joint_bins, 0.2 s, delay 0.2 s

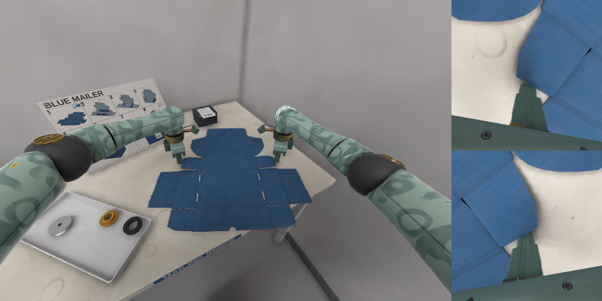R joints 81 18 -68 47 99 -111 -10, 645 -227 22, -1 -7 -100, 95 -31 2, 0. L joints 92 20 -95 54 115 -98 -3, 633 200 26, 0 8 -100, -93 -38 -2, 0. Torso joints 275. Base. Head 0 42. Camera 176 0 496, 74 0 -67, 0 -100 0

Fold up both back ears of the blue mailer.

127 133 140 128 142 131 120 0 129 137 133 134 140 141 116 0 129 128 128 128 128 128
